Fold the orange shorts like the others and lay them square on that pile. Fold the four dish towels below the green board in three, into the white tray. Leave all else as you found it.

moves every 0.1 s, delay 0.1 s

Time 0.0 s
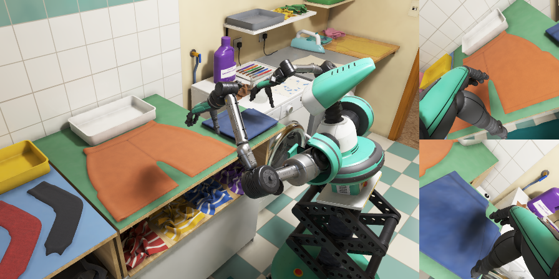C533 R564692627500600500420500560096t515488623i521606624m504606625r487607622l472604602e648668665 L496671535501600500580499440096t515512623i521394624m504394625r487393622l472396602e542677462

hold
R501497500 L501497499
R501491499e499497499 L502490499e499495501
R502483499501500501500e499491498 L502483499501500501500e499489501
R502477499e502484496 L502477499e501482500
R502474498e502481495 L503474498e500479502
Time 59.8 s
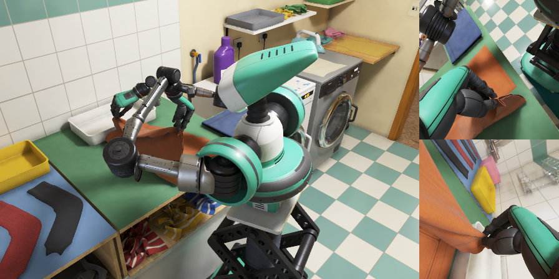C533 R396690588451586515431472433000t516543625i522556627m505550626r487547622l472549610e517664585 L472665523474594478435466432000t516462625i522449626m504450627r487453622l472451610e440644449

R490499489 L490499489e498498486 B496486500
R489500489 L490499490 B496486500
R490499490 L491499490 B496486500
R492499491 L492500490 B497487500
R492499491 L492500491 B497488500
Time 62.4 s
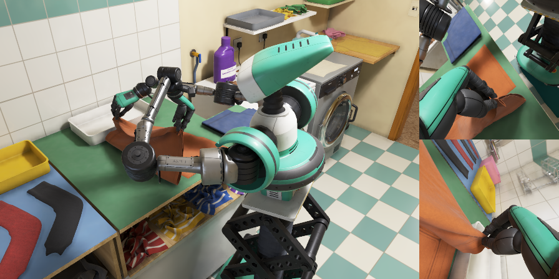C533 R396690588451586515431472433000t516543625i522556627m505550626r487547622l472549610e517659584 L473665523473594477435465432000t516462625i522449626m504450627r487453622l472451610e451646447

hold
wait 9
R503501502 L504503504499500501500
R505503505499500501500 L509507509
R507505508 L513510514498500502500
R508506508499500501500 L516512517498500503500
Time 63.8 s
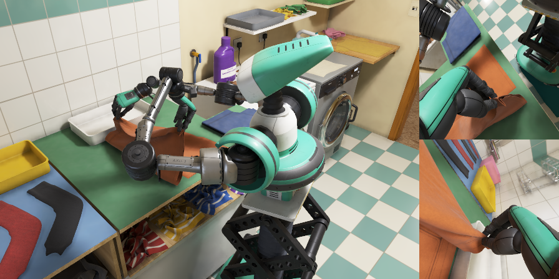C533 R398691589450586514431471433000t516543625i522556627m505550626r487547622l472549610e519662587 L475667526472593476436464433000t516462625i522449626m504450627r487453622l472451610e451647451

R509506509499500501500 L516513518498500503500
R509507509499500501500 L516514517498500502500
R508507508499500501500 L515514517498500502500
R508508508498500501500 L515515516498500502500
R508507508 L515515516498499503500
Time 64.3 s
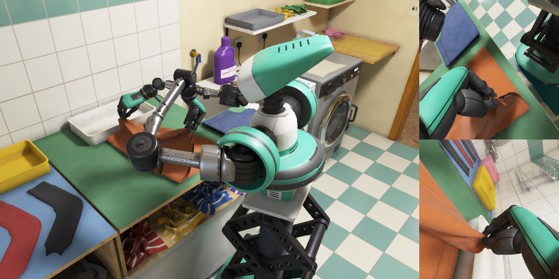C533 R402695594449585513432469434000t516543625i522556627m505550626r487547622l472549610e524666592 L483675535468590472437457435000t516462625i522449626m504450627r487453622l472451610e453647464

R509507509499500501500 L515515516498500503500
R509507508499500502500 L515515516498500502500
R508508509 L515515516498500502500
R508508509499500501500 L515516516498500502500
R508508508498499501500 L514516515499500502500e507500518
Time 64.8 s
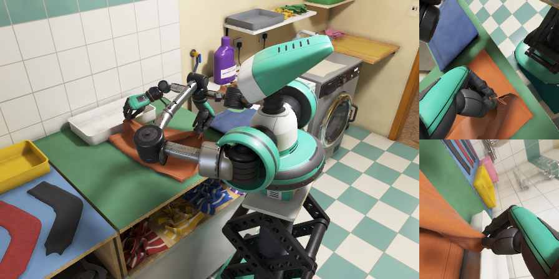C533 R407700599446584511433465435000t516543625i522556627m505550626r487547622l472549610e529671595 L492684545464587467440451437000t516462625i522449626m504450627r487453622l472451610e456649476

R508508508498499501500 L514517515499500502500
R508508509499500501500 L514517515498500502500
R508509508499500501500 L515517515498500502500
R508509508499500501500 L514517515499500502500
R509509508499500501500 L514518515499500502500
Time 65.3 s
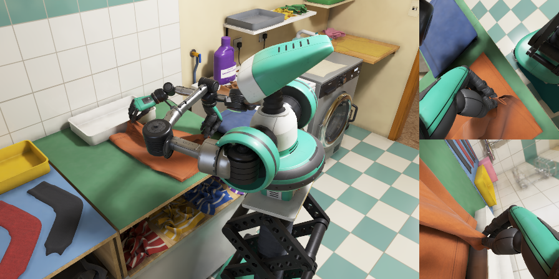C533 R411704603445583508434462435000t516542625i521556627m505550626r487547622l472549610e533675597 L499693552461585464442447438000t516462625i522448626m504450627r487453622l472451610e462650486

R509508508499500501500 L514518515498500502500
R508509508498500501500 L514518514498500502500e512498518
R508509509 L514518514499500502500e513497518
R509510509499500501500 L514518515499500502500e514502518
R509508509499500502500 L514518515498500502500
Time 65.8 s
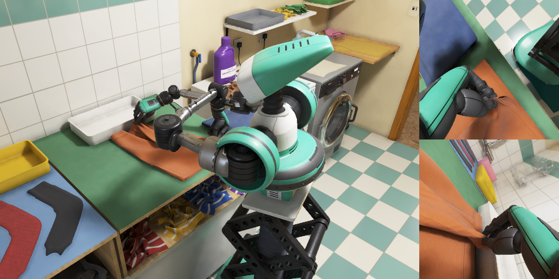C533 R415709608443582506434460436000t516542625i521556627m505550626r487547622l472549610e537678599 L506703560457582461444442440000t516462625i522448626m504451626r487453622l472451610e469651497

R509510508 L514518514498500503500
R508509508499500501500 L513518514498500503500
R508509508 L512517513498500502500
R507508507 L511515511499500502500
R505506506499500501500 L509512509499500502500e514510510
